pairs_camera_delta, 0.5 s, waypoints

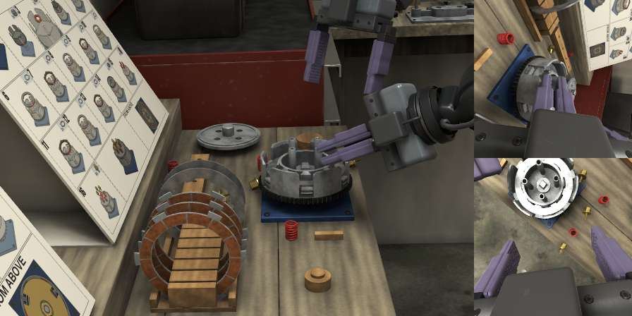R 149 -110 1038, -19 97 15, -73 -24 64, 94. L 120 -7 925, -78 30 55, -29 -95 11, 6. Base. Camera 468, -5 -92 -40

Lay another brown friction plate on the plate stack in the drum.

R: position x=+0 y=+0 z=+0 | L: position x=-44 y=+6 z=-46 rotation rx=-21.9 ry=+10.3 rz=-0.5 grip=+3
